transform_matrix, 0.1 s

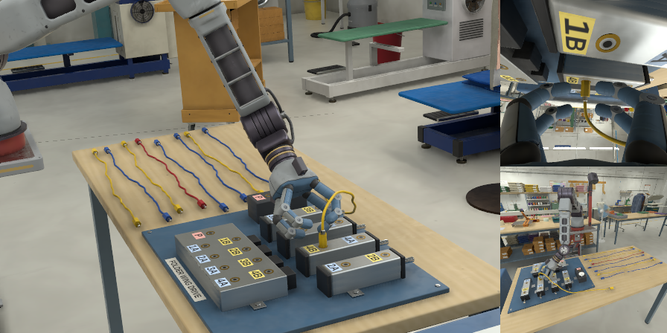R 723 -432 72, 8 -74 -66, 98 18 -8, 31, tips 18 -24 131, 18 23 131, -18 24 131, -18 -24 130. Base. Camera 151 -1682 661, 32 89 -31, 93 -36 -7
matrix: -0.175 0.981 0.081 0.723 0.644 0.176 -0.744 -0.432 -0.745 -0.078 -0.663 0.072; gripper: 0.031; thumb: 0.018 -0.024 0.131; index: 0.018 0.023 0.131; middle: -0.018 0.024 0.131; ring: -0.018 -0.024 0.130
base: 0.000 0.000 0.000

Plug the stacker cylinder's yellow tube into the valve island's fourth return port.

matrix: -0.174 0.981 0.081 0.710 0.644 0.176 -0.744 -0.407 -0.745 -0.078 -0.663 0.095; gripper: 0.032; index: 0.018 0.024 0.131; ring: -0.018 -0.025 0.131
